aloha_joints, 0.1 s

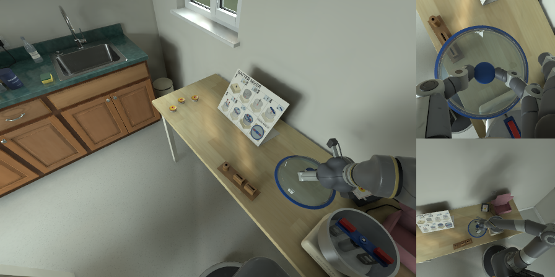R joints 67 28 94 135 -38 26 74, 479 204 323, 31 40 -86, 83 -55 4, 29, tips 0 -29 175, 30 94 176, 0 23 176, -30 96 176. Torso joints 886. Base. Head 48 51. Camera -9 214 909, 42 47 -78, 74 -67 0
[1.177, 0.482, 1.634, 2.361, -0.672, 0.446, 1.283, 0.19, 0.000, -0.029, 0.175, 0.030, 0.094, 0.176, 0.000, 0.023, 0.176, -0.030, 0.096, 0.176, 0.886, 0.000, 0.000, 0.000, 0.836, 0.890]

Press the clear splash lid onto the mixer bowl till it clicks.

[1.344, 0.562, 1.692, 2.383, -0.701, 0.517, 1.164, 0.09, 0.000, 0.008, 0.158, 0.030, 0.095, 0.176, 0.000, -0.030, 0.143, -0.030, 0.095, 0.176, 0.886, 0.000, 0.000, 0.000, 0.836, 0.889]
